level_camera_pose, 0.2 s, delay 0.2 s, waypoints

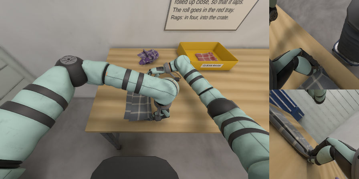R 86 448 429, -45 89 0, -89 -45 1, 0, tips 12 28 105, 18 40 105, 4 40 106. L 93 454 181, -50 86 0, -86 -50 0, 0, tips 10 -33 104, 18 -39 104, 2 -39 106. Base. Head 0 42. Camera 469, 0 79 61, 100 0 0
R521612357455589500411455501000t500500500i500500500m500500500 L523613295450586500414450500000t500500500i500500500m500500500 B500500500 E500500

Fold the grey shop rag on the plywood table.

R522612357455589500411455501000t501507497i500505500m499508499 L524613295451587500413451500000t503499499i500491502m500492499 B500501500 E500499
